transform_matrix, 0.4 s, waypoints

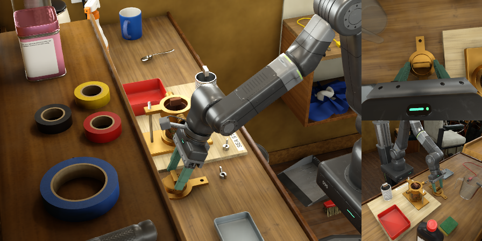R 633 -78 942, 41 -4 -91, -10 -99 0, 62. Base. Camera 1020 999 1959, -28 -75 -59, -93 37 -3
matrix: 0.908 -0.101 0.405 0.633 -0.092 -0.995 -0.042 -0.078 0.408 0.001 -0.913 0.942; gripper: 0.062
base: 0.000 0.000 0.000

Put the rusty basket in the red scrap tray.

matrix: 0.909 -0.103 0.404 0.628 -0.094 -0.995 -0.041 -0.078 0.406 -0.001 -0.914 0.954
